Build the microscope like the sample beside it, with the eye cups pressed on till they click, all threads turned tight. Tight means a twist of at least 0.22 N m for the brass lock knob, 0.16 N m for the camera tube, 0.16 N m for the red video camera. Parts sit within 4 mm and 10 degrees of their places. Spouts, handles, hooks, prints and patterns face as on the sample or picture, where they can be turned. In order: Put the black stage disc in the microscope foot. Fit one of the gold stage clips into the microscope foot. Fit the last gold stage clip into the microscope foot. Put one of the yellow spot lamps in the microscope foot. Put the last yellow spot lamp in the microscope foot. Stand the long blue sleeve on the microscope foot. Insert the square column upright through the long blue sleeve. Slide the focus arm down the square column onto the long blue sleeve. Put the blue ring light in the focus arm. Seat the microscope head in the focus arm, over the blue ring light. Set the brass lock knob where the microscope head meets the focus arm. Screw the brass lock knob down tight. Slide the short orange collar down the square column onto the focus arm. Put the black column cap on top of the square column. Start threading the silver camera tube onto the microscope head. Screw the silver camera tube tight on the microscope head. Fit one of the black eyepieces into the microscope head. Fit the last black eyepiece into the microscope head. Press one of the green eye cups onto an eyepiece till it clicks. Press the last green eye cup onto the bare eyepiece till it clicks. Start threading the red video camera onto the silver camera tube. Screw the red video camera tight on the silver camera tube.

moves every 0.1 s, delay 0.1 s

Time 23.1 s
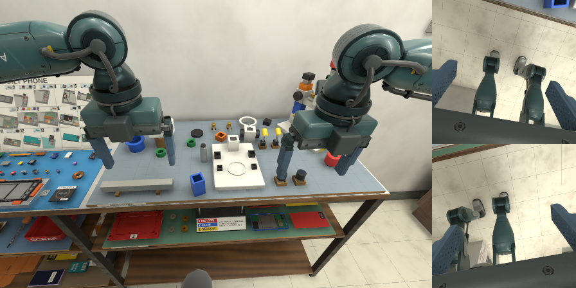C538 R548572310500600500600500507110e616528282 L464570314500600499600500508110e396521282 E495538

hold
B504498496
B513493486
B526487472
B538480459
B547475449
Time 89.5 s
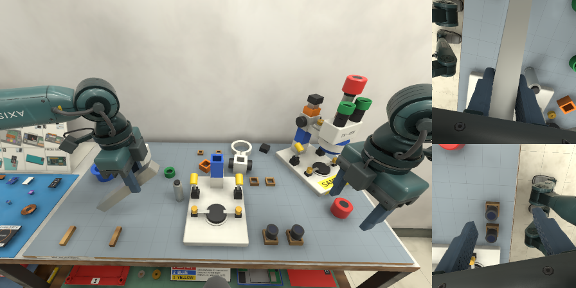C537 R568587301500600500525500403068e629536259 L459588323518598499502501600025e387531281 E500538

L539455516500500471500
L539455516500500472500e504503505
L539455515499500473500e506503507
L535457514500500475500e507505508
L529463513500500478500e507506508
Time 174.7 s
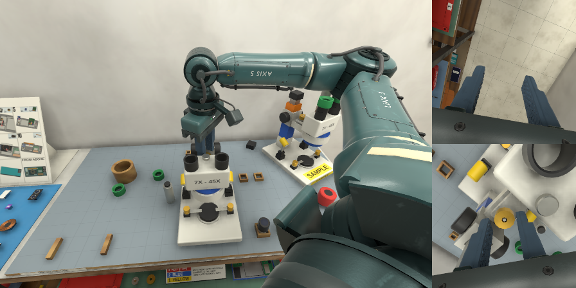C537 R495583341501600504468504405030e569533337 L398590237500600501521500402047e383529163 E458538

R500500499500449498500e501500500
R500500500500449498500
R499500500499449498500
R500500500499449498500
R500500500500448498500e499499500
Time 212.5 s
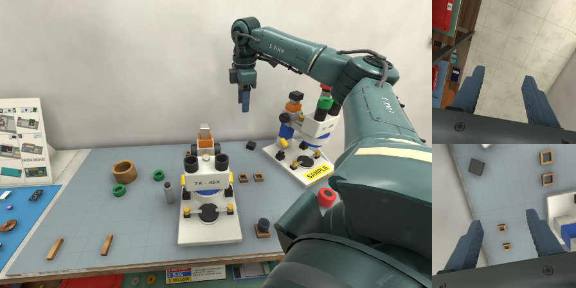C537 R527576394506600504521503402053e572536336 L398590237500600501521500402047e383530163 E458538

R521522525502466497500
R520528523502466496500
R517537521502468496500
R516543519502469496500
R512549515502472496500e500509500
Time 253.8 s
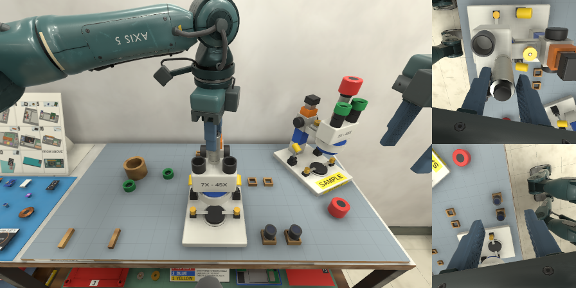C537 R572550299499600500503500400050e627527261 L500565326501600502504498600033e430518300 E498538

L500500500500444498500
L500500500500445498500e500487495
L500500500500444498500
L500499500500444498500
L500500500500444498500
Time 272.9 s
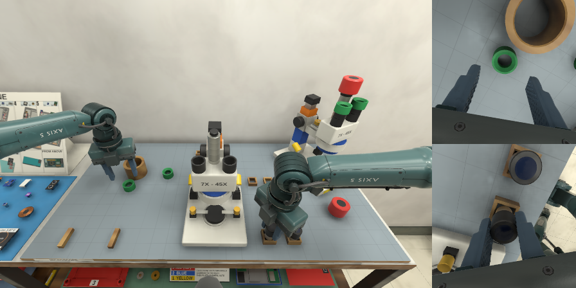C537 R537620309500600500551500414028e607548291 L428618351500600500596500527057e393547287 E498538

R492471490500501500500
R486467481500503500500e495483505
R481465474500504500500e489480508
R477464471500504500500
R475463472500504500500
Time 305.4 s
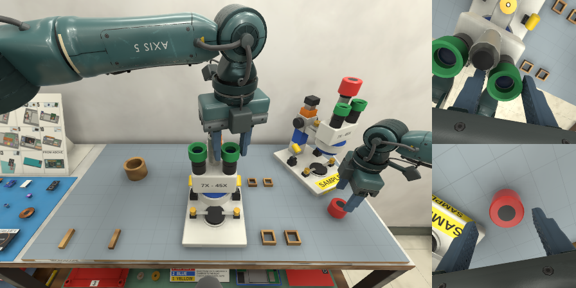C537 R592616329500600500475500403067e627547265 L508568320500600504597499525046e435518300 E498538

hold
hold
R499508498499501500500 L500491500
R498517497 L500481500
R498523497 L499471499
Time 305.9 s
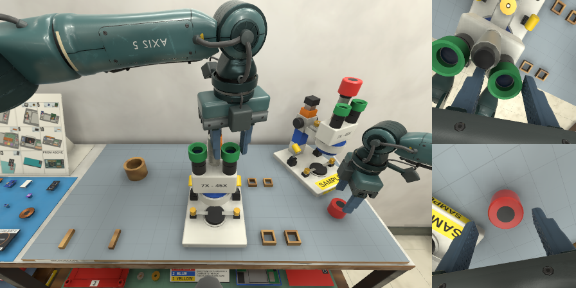C537 R592619329500600500474499403067e627548266 L508564320501600504597498525046e435516300 E498538

R499523498 L496467496499499500500
R500519498 L486471490499498500500
R500513499 L476480482500497500500
R499506500 L466498476500497500500e463496490
R500502500500500499466 L460513474499496500500e456503489
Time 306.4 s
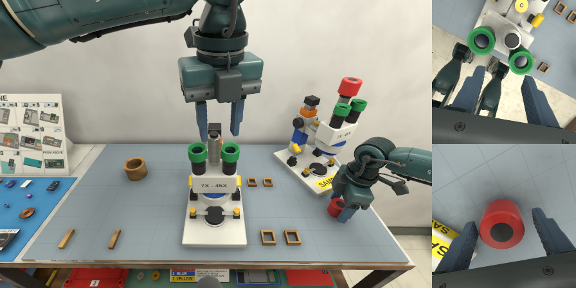C537 R591627328500600500474500403067e626551266 L499553313501600504596498529046e426510295 E498538

R500500500 L457523475498495500500e453510488
L456525477498495500500
L455526480499495500500
L454526484499495500500
L454527487499495500500
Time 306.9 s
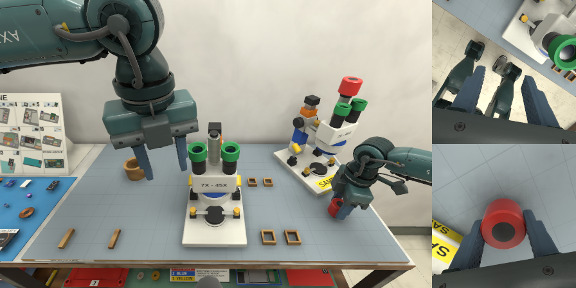C537 R591627328501600500474500403046e626550267 L475565302501600502593498537046e401518287 E498538

L453527491499496500500
L452527494499496500500e459521468
L452527498499495501500e463520466
L452527501499495501500e467520464
L453526504499495500500
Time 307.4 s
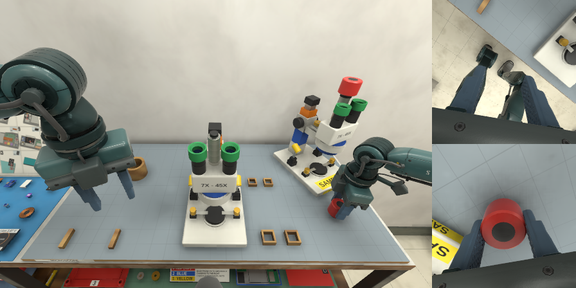C537 R591627328501600500474500403046e626550267 L450580299501600501589499545046e380530270 E498538

L457523506499495500500
L463520507499496501500
L474515507499497501500
L483510505
hold
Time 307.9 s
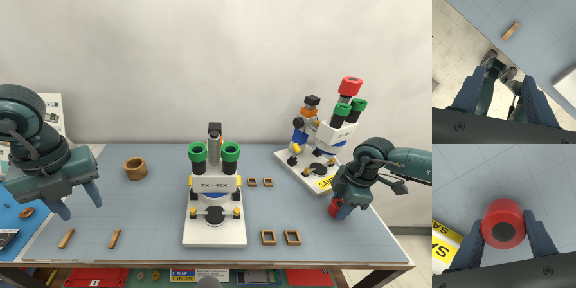C537 R591627328501600500474500403046e626550267 L433589302501600499586500551046e372537258 E498538

L497501500
hold
hold
R500493501
R500484501
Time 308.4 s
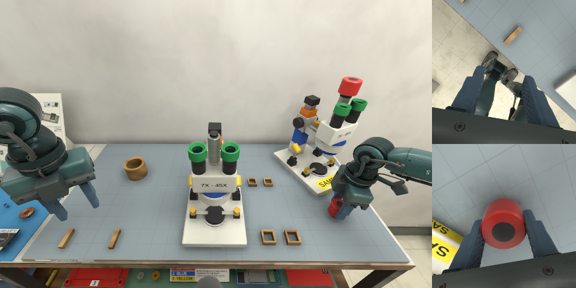C537 R591626328501600499474500403046e626550266 L432589302500600499586500551046e372537257 E498538

R499477500500499500500
R498475499500498500500
R496471500500497500500
R492468501500494501500e501488500
R483465500500488500500
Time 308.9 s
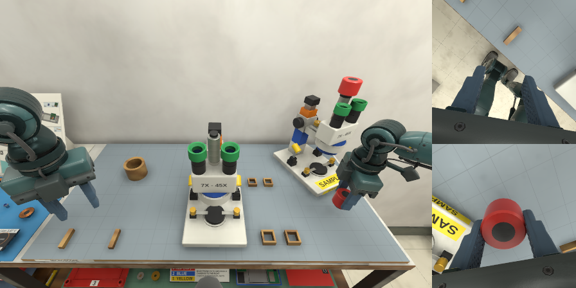C537 R589612328500600500480500402046e627546265 L432589302500600499586500551046e372537257 E498538

R474463500500481500500
R465463500500474500500
R459464499500470500500
R456464499500468500500
R455464499500467500500
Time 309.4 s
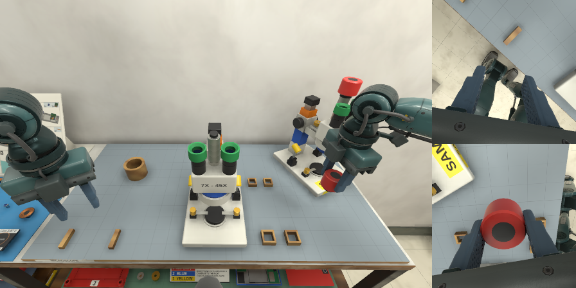C537 R571593328500600500527500404046e622541274 L432590302500600499586500551046e372537257 E498538

R455465499500467500500
R455465499500467500500e477484526
R456465499500468500500e474480525
R456465499500468500500
R456465499501468500500
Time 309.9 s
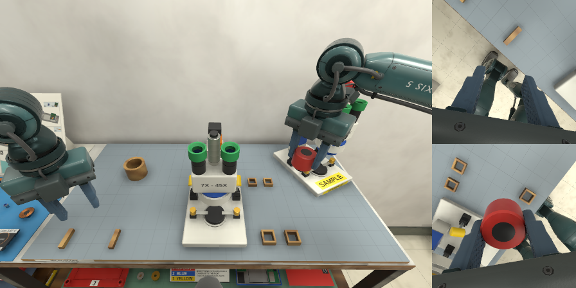C537 R548574327501600501577500436046e609532288 L432589302500600499586500551046e372537257 E498538

R456465499501468500500
R456465499500467500500
R456464499500467500500e462471515
R456465499500467500500e461468511
R456465499501467500500e459467507
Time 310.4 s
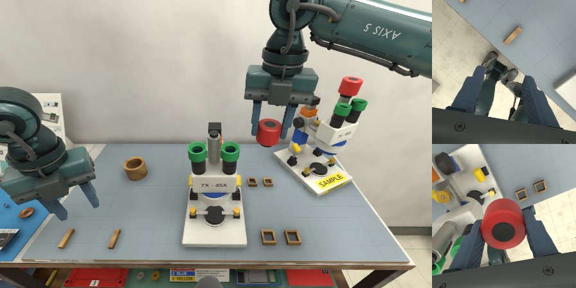C537 R524555327500600502600500492046e590519297 L432590302500600499586500551046e372537257 E498538

R456466499501467499500e457467503
R457468499501468499500e458471500
R461482499501471500500e463484502
R468499499500476500500
R481510500500486500500
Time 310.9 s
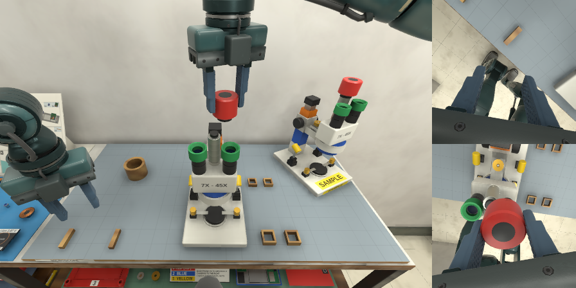C537 R503544327501600503589498545046e570508299 L432589302500600499586500551046e372537257 E498538

R493513500500494500500
R499510500
hold
hold
hold
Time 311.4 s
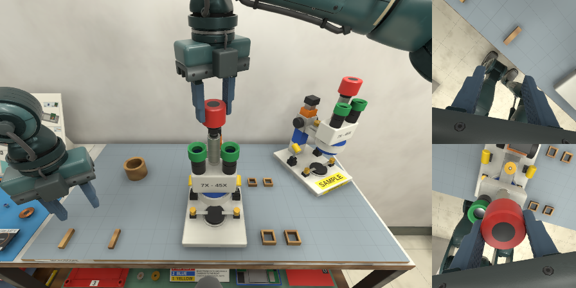C537 R501547327501600503587498549046e568510300 L432589302500600499586500551046e372537257 E498538

R501503498501500500500
R501507496502500501500
R500508497
R500507498
R500507499
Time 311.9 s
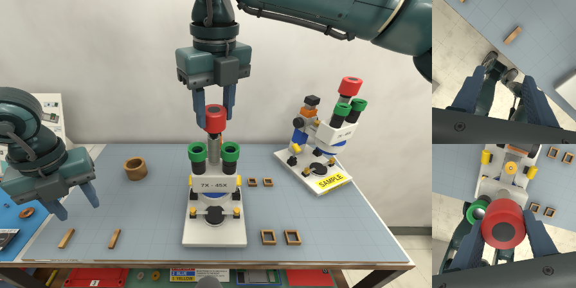C537 R501551326500600504587498549046e570512301 L432589302500600499586500551046e372537257 E498538

R500506500
hold
R500502501
hold
hold
R500500500
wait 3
R500501501500511500504
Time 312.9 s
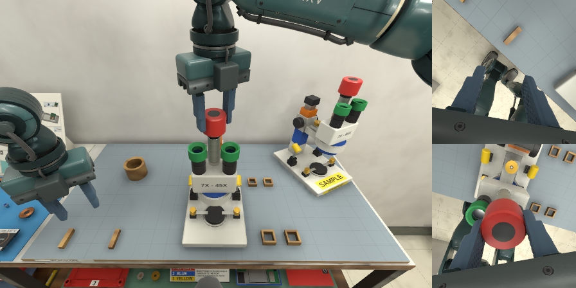C537 R501552325500600504587498549046e570512301 L432589302500600499586500551046e372537257 E498538

R500502501500524500500
R500502501500537501500
R500502501500546502500
R500502501500551502500e500489495
R500502501501552502500
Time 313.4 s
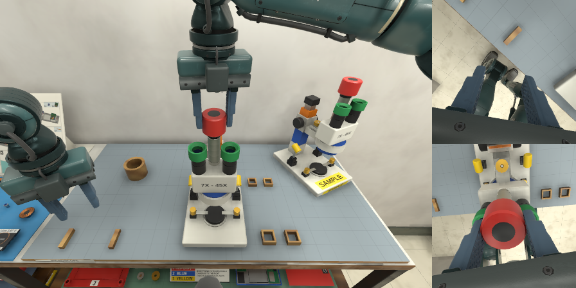C537 R501552325500600504600500493046e570509299 L432589302500600499586500551046e372537257 E498538

R500502501501553502500
R500502502500553502500
R500502502500553502500e498489494
R501502501501553502500
R501502501501553502500
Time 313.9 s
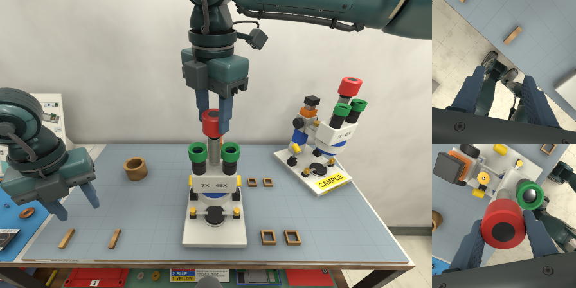C537 R501552326500600504552503415046e569504296 L432590302500600499586500551046e372537258 E498538

R501502502500551502500
R501502502501538501500
R501502501501525500500e498492495
R501502501501519500500
R501502501501518500500
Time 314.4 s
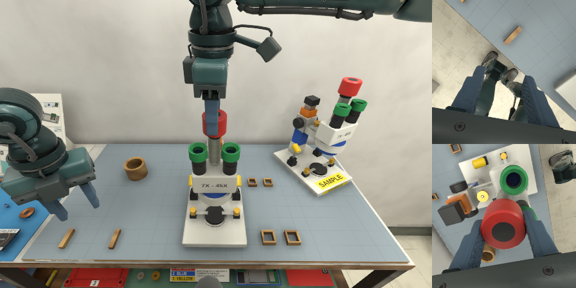C537 R501552326500600504485504401046e569500294 L432590302500600499586500551046e372537257 E498538

R501502501501518500500
R501502501501520500500
R501502501501532501500
R501502501501545501500e496488491
R501502501501551501500
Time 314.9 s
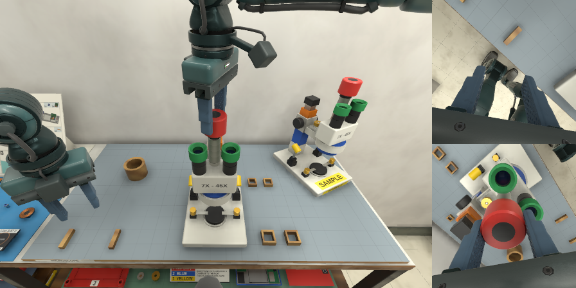C537 R501552326500600503442503419046e567496292 L432590302500600499586500551046e372537257 E498538

R501502501501552501500
R501502501501553501500
R501502501501553501500e493486488
R501502500501552501500
R501502500501552501500
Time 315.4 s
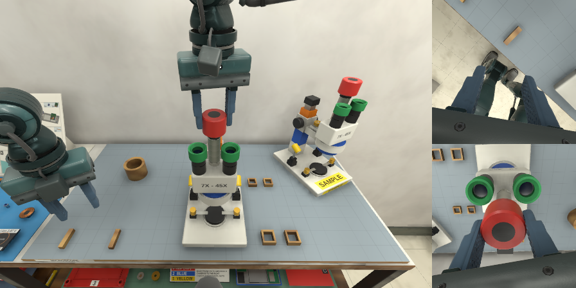C537 R501552326500600503400500500046e564490287 L432590302500600499586500551046e372537257 E498538

R501502500501553501500
R501502500501553501500e488486485
R501502501501552501500
R501502501501549501500e491490489
R501502501501541501500e496495495
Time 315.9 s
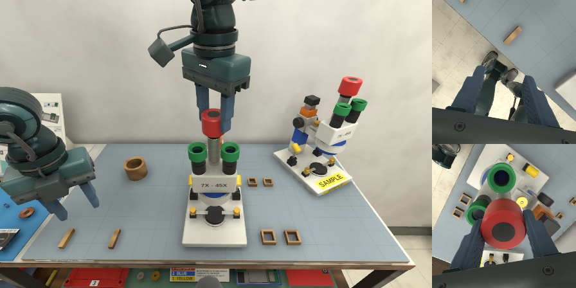C537 R501552326500600503442498582046e560484281 L432589302500600499586500551046e372537258 E498538

R501502501501531501500
R500502501501517500500
hold
hold
hold
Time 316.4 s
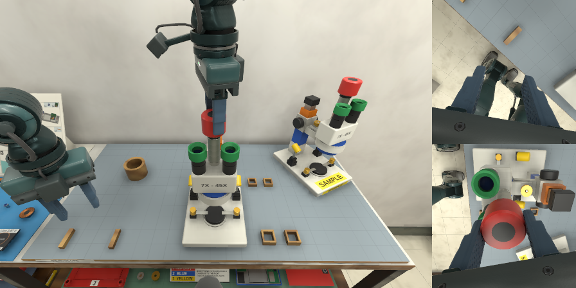C537 R501552326500600503476497597046e559483279 L432590302500600499586500551046e372537257 E498538

R500500500500500500500
hold
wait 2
R500500500500500500510
R500500500500500500508
hold
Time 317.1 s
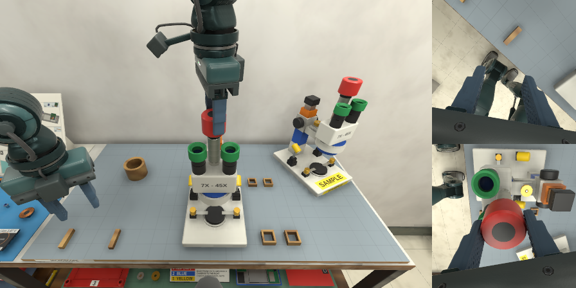C537 R501552326500600503477497597056e559483279 L432589302500600499586500551046e372537257 E498538

hold
R500500501501497500500
R500500501501491499500
R499500500501482498500
R499500500501470498500
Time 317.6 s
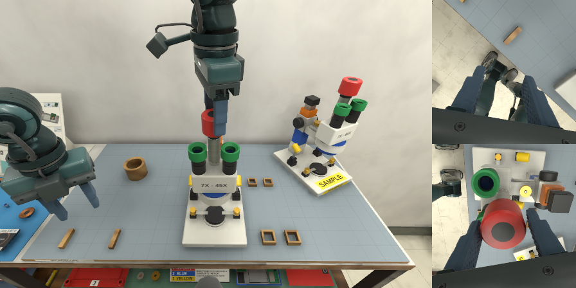C537 R501552326500600504468497595054e559484280 L432589302500600499586500551046e372537257 E498538

R500500500500460498500
R501500500499452498500
R500500500499449498500
R500500500500447498500
R500500500500446498500e508511510
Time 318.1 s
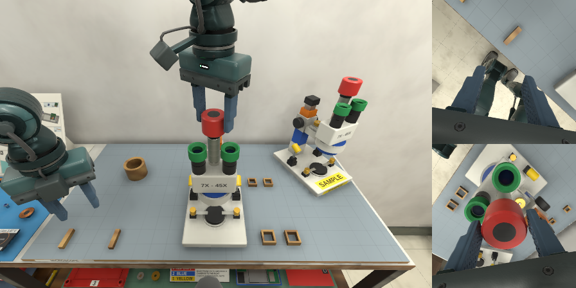C537 R501552326501600504409499542054e565490286 L432590302500600499586500551046e372537257 E498538

R500500500500446498500
R499500500500445498500
R500500500500446497500
R500500500499446497500
R500500500499446498500e504511508
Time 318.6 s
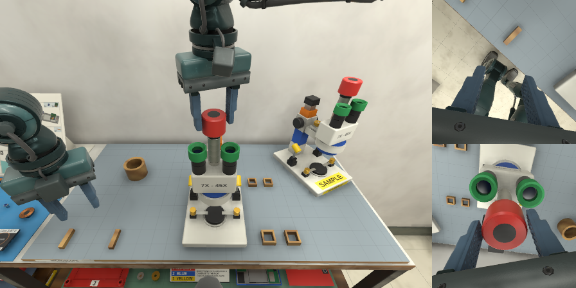C537 R501552326501600504415503447054e568497292 L432590302500600499586500551046e372537257 E498538

R500501499500446498500
R500501499500446498500
R500500500500446498500
R500500501500446498500
R500500500500446497500
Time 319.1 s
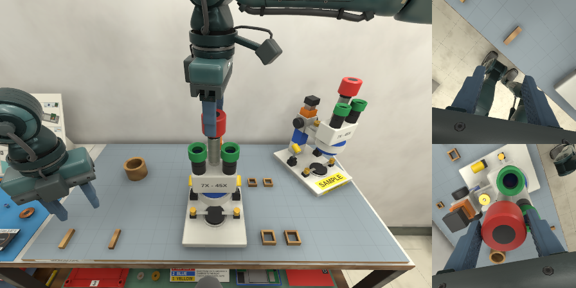C537 R501552326500600504498504400054e570503296 L432590302500600499586500551046e372537257 E498538

R500500499499446497500e500509505
R499500500499446498500
R499501500500445498500
R500500500500446498500
R500500499500446498500
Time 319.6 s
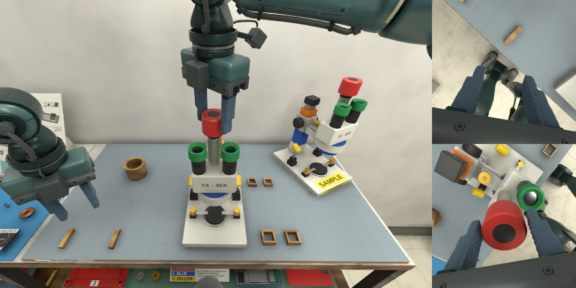C537 R501552326500600504583502445054e570509299 L432590302500600499586500551046e372537257 E498538

R500500500500448498500e500507503
R500500500500452498500
R500500500500463498500
R500501500500480499500
R500500500
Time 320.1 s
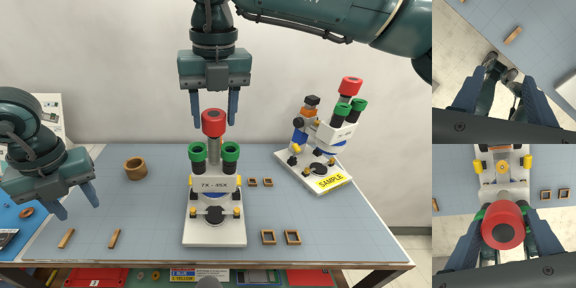C537 R501552326500600504598499522054e570512301 L432589302500600499586500551046e372537257 E498538

hold
R500500500500501500485
hold
hold
hold
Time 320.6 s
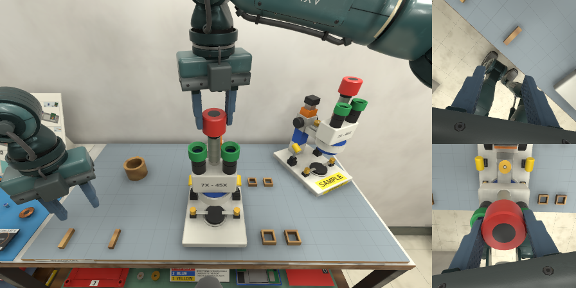C537 R501552326500600504597499524046e570512301 L432589302500600499586500551046e372537257 E498538

R500500500500504500500
R500500500500514500500
R500500500500527501504
R500500500500540501500
R500500500500548502500e500489495
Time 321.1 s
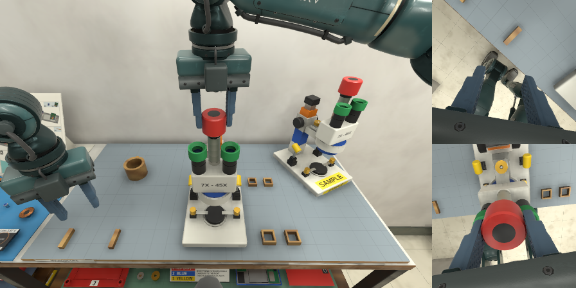C537 R501552326501600504600500496046e570511300 L432589302500600499586500551046e372537257 E498538

R501500500500552502500
R501500500500553502500
R500500500500553502500
R500500500500553502500
R500500500501553502500e499487493
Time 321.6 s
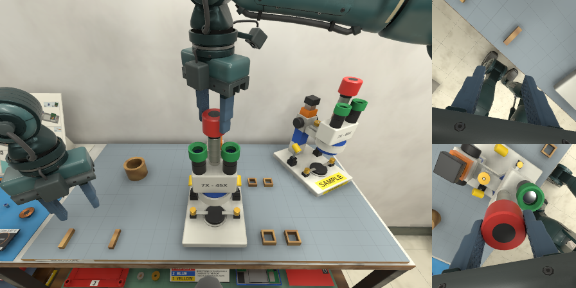C537 R501552326501600504555503416046e570506298 L432589302500600499586500551046e372537257 E498538

R500500501501553502500
R500500501501554502500
R501500501501554502500
R501500500501554502500e499486490
R501500500502553502500
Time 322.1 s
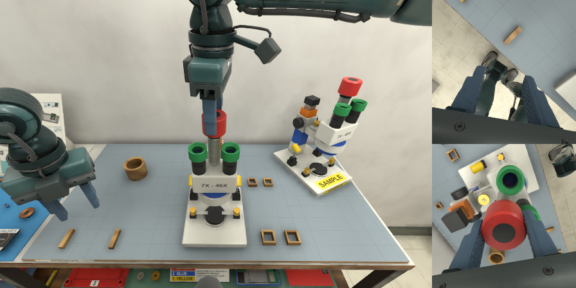C537 R501552326501600503461503408046e569500294 L432590302500600499586500551046e372537257 E498538

R500500500502553502500
R500500501501553502500
R500500501501553502500e494485489
R500500501501554501500
R501500500502554501500
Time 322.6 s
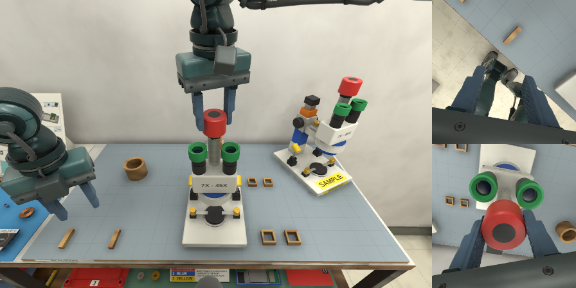C537 R501552326500600503402501481046e566493289 L432589302500600499586500551046e372537257 E498538

R501500501502548501500
R501500501501534501500
R500500501501523500500
R500500500501518500500
R500500500501517500500
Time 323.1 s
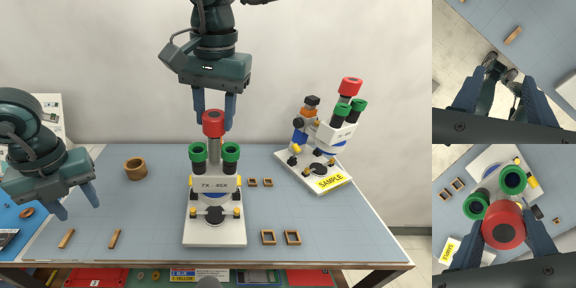C537 R501552326500600504411499546046e564489286 L432590302500600499586500551046e372537257 E498538

R500500500501517500500
R501500501501523501500
R501500501501536501500e492489489
R500500501501547502500
R500500501501552502500
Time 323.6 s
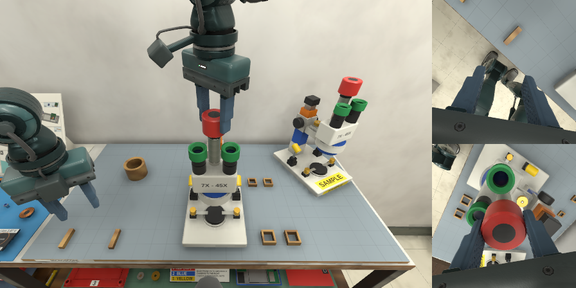C537 R501552326500600503444497583046e561485282 L432590302500600499586500551046e372537257 E498538

R500500501501548502500
R500500501501539501500
R500500501502527501500
R500500501502513500500
hold
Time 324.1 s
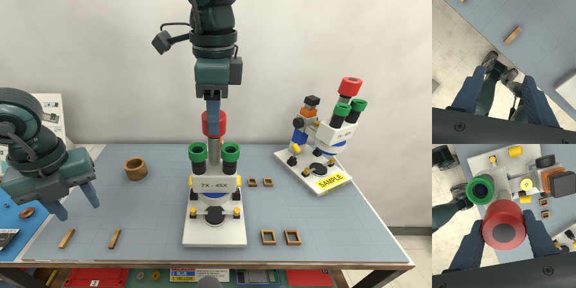C537 R501552326500600503511497599046e556482277 L432590302500600499586500551046e372537257 E498538

hold
R501500501501500500510
R501500501501500500508
hold
R500500500501494499500
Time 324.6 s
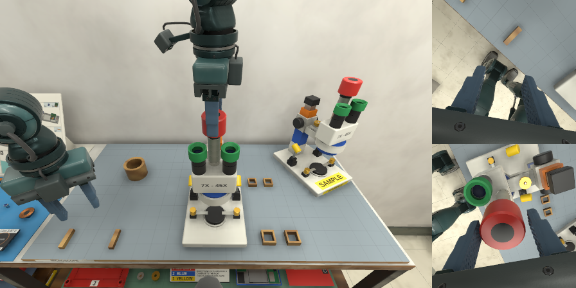C537 R501552326500600503512497599054e557481277 L432590302500600499586500551046e372537257 E498538

R499500500501487499500
R500500500500476499500
R500500500500464499500
R500500500499455498500
R500500500499448498500e510510511
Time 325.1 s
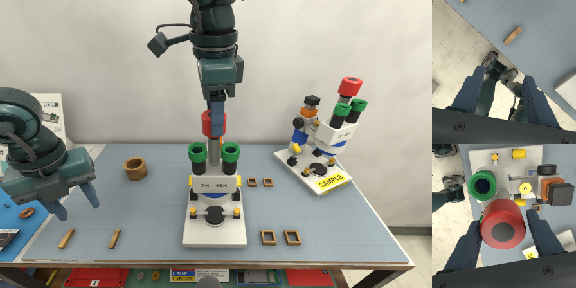C537 R501552326500600504470496595054e560485281 L432590302500600499586500551046e372537257 E498538

R500500500500445498500
R500500499500445498500
R500500499500445497500
R500500500500445497500
R499501500500444498500
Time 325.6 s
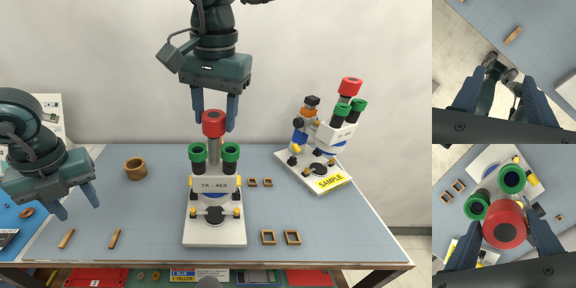C537 R501552326501600504403500526054e565491288 L432590302500600499586500551046e372537257 E498538

R500501500499445498500
R500500500499445497500e504512509
R500500500500444498500
R499500500500444498500
R500500500500445498500
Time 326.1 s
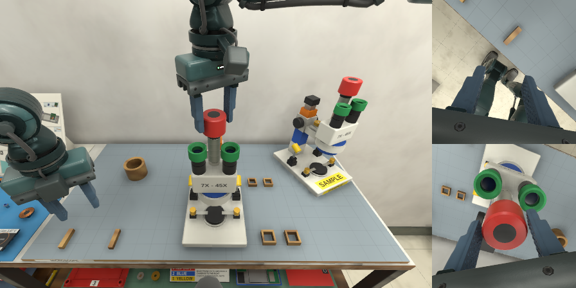C537 R501552326500600504428503431054e569498293 L432590302500600499586500551046e372537257 E498538

R500500500500445498500e502510507
R500500500500444498500
R500500500500444497500
R500501500499445497500
R500500500499445497500
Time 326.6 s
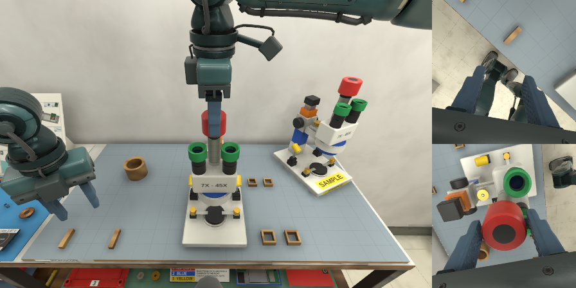C537 R501552326501600504521504402054e570505297 L432589302500600499586500551046e372537257 E498538

R500500500500444498500e501509505
R500500499500444498500
R500500499500445498500
R499500500500445498500
R500500500499445498500
